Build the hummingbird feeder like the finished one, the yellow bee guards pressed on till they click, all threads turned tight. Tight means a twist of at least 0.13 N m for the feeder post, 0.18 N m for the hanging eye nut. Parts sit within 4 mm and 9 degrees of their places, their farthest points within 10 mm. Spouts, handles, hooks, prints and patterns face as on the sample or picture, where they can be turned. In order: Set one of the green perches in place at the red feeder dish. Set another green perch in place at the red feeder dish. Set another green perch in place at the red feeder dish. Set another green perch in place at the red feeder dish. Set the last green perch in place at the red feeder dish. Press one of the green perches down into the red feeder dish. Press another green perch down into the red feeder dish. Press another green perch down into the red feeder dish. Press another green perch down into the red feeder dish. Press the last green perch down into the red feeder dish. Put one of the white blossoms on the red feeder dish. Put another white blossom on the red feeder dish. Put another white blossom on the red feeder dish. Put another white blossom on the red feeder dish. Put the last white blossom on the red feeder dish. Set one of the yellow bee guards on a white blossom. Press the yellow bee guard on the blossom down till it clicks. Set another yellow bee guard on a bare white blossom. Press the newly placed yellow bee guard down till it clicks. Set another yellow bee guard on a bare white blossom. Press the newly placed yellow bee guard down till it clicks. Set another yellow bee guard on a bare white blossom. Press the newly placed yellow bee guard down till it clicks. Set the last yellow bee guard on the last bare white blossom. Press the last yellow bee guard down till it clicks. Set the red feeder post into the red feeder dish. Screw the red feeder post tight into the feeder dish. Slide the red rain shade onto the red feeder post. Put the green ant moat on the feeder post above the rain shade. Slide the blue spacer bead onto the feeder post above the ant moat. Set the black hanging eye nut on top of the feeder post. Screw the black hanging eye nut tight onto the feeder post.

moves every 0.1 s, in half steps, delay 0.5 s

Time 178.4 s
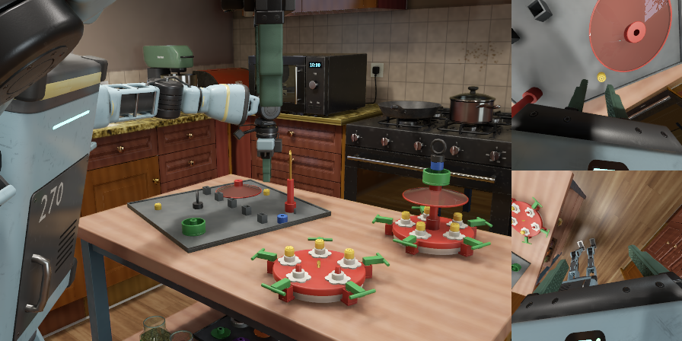C514 R505512386500600500504500400110e459492334 L505601623499600499510501600033e440534586

hold
L500522500
L500540500
L500540500
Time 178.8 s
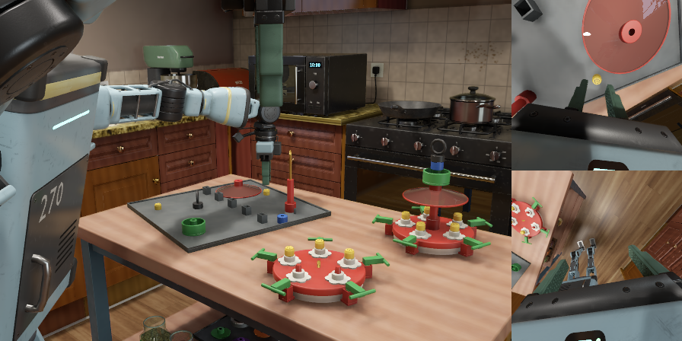C514 R505512386500600500504500400110e459492334 L505603624499600499511501599033e441535585

L503528499
L501518498
L500510500
hold
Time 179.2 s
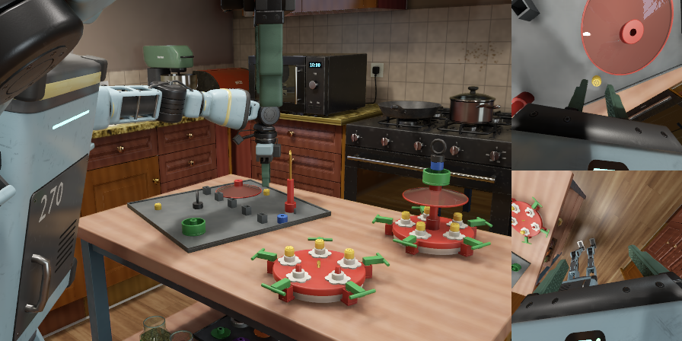C514 R505512386500600500504500400110e459492334 L505606624499600499510501599033e441536585

hold
L500500500502500501467
Le500492500
hold
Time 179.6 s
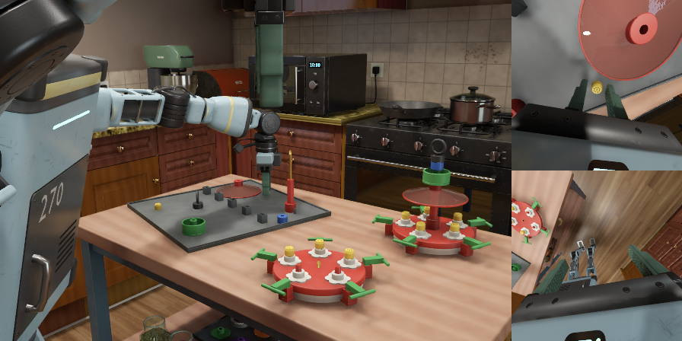C514 R505512386499600500504500400110e459492334 L505611624499600499510501599033e443539584

hold
hold
hold
L501488498
